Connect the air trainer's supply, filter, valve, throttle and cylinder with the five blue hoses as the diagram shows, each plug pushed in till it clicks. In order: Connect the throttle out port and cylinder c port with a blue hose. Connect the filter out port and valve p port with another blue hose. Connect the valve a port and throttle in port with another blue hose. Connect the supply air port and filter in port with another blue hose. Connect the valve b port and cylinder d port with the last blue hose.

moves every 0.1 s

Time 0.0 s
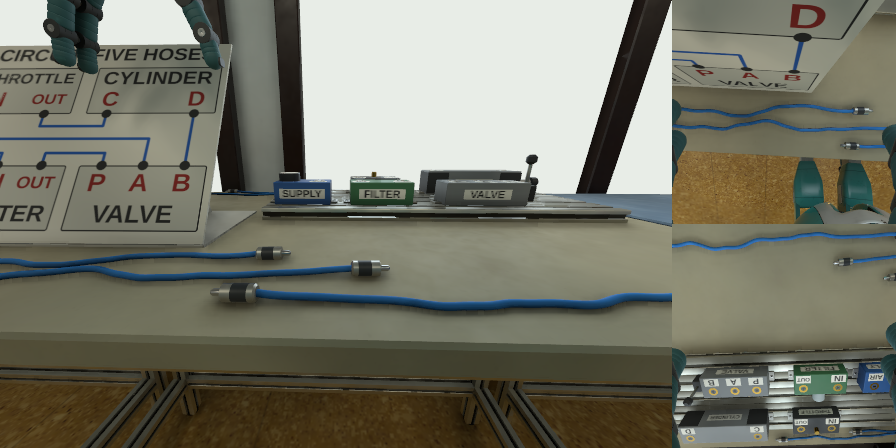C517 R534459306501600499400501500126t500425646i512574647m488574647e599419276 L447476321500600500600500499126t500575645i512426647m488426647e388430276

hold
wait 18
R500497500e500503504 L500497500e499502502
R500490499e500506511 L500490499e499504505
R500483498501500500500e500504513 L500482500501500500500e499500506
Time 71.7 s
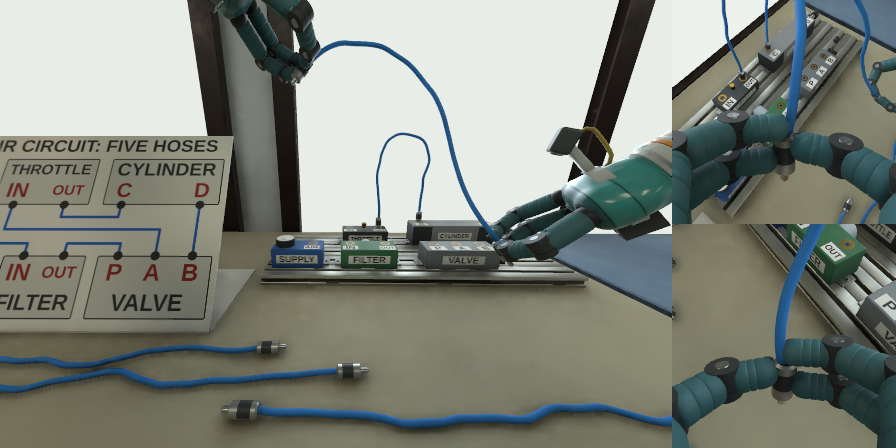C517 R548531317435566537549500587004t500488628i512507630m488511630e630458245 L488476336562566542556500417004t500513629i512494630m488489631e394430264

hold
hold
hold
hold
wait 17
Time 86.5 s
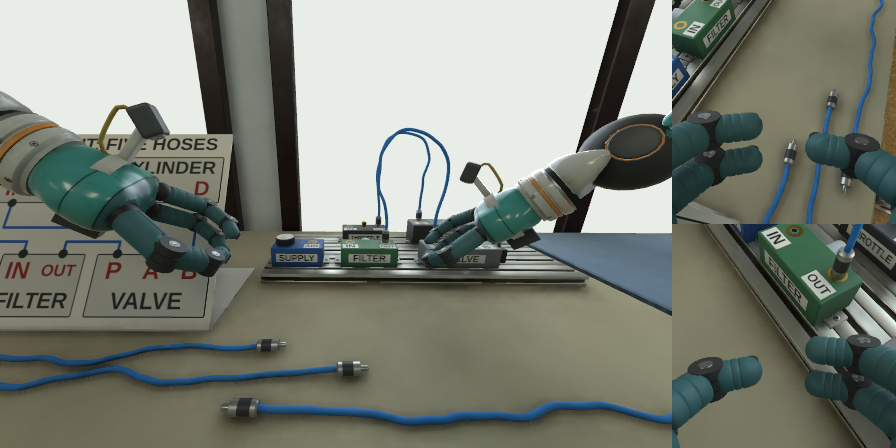C517 R533540333438567540550494587025t500478630i512520631m488520631e614457268 L467527305574563525529504404025t500521629i512480631m488480631e371456251

R482501487492489488500 L453504479495510514500
R481500486493489487500 L453505482495508514500
R479500484493489487500 L451506485496507515500
R477500484493490487500 L449506488497507515500
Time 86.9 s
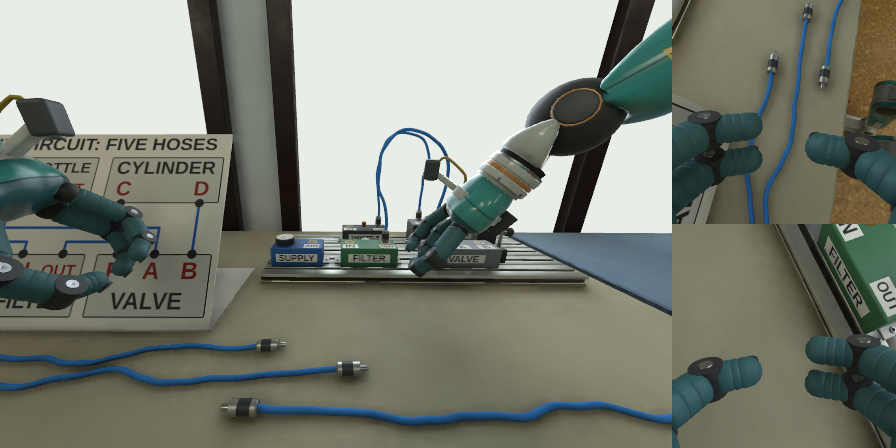C517 R526540327446580524535496594025t500478630i512520631m488520631e605451274 L449529297563577513517502402025t500521629i512480631m488480631e365454237

R478500483494490486500 L449507490497506516500
R478499481495490486500e466481514 L449508492497505516500
R478499480495491487500e465481512 L448508495498504516500
R478499479496491487500e464484511 L448508497498503517500
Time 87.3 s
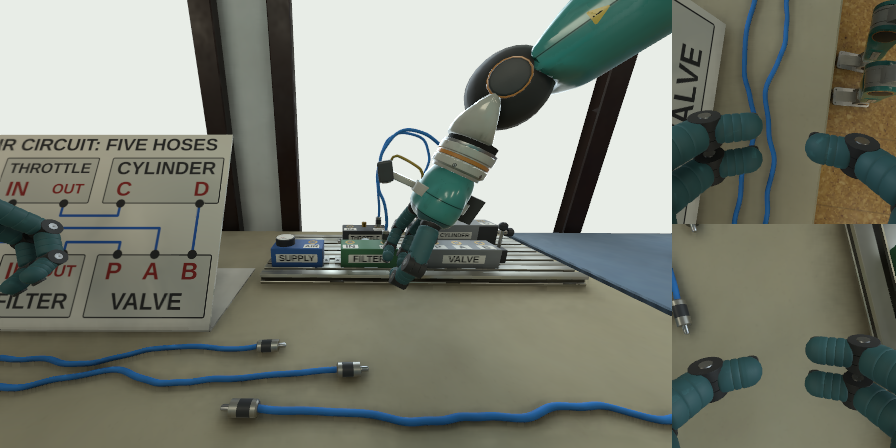C517 R516541317463593508518498598025t500478630i512520631m488520631e590444280 L423533292541591504508501400025t500521629i512480631m488480631e363452229

R478500477497492487500 L449508498498503518500
R478500476497493487500 L449508500499503518500
R478501476498493486500 L449510502499502518500
R477502475498493485500 L450512503499501518500
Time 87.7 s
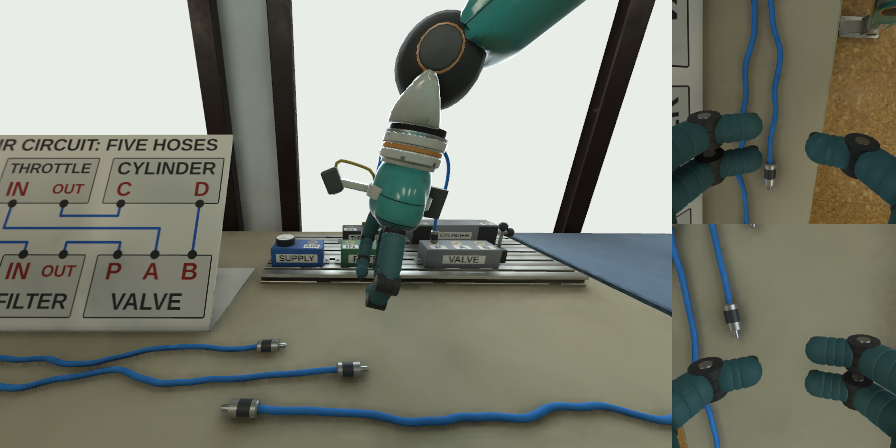C517 R507541307482598501506500600025t500478630i512520631m488520631e573438284 L399537291516599501504500400025t500521629i512480631m488480631e363452226

R479504477499494485500 L454512503499501518500
R484507481499496486500 L464513503500501516500
R489508486500497487500 L476513503500500512500
R494508492500498490500 L488511502500499508500
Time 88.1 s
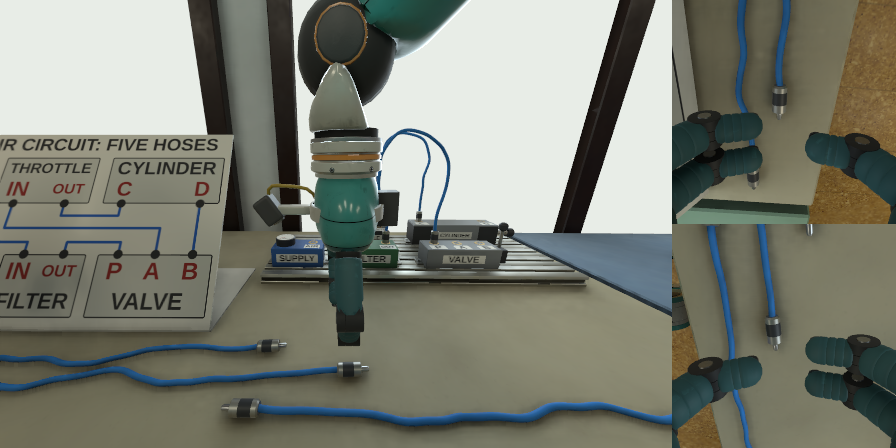C517 R501543298504600500499500600025t500478630i512520631m488520631e554436285 L383543292494600500503500400025t500521629i512480631m488480631e363453228

R497507496500498494500 L495507501e502500506
R499504499500499497500 L499503501500500502500e502498505
hold
hold
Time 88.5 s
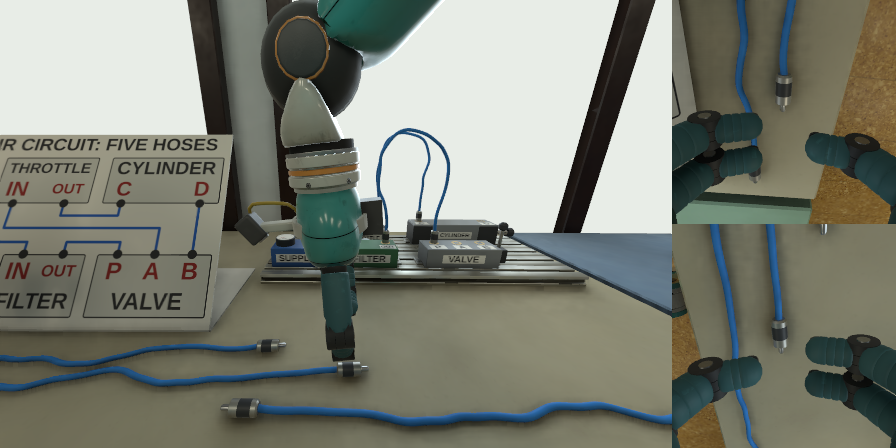C517 R500545297511599500497500600025t500478630i512520631m488520631e549437285 L381545292489599500503500400025t500521629i512480631m488480631e363453230

hold
R501515499e495506502 L506516500500498499500
R503530498e491515505 L511532500500496499500
R502537498499500500500e491522507 L509539500500497500500
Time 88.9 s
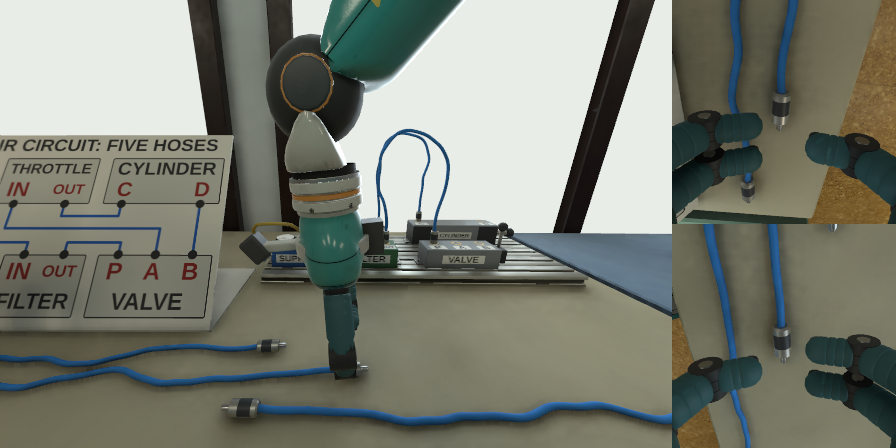C517 R501552297511599500497500600025t500478630i512520631m488520631e547441286 L384552292490600499506500400025t500521629i512480631m488480631e364455234

R501533500e491522506 L505535500501498500500
R500521499 L502521500
L500507499
hold
